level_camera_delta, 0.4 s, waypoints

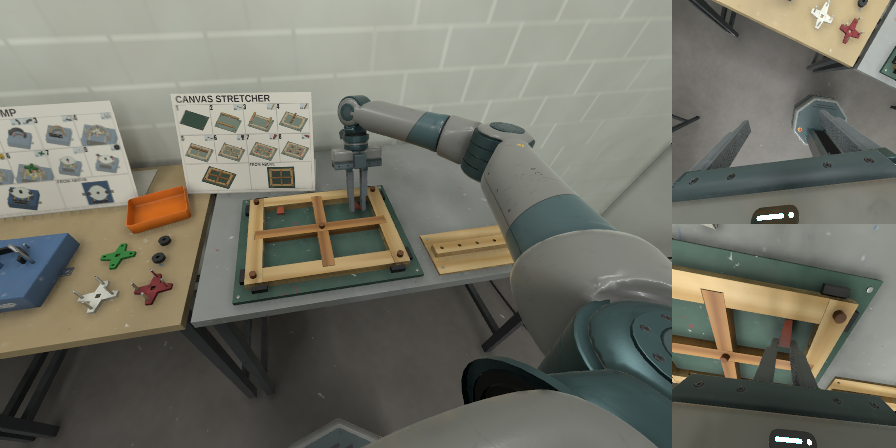R 64 531 585, 6 94 -34, 98 1 19, 21. L -513 264 -4, 1 100 0, 75 0 66, 128. Base. Head -25 46. Camera 566, 0 72 69, 100 0 0

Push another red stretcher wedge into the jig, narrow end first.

R497496509501500500497 L500500500500500500500 B500500500
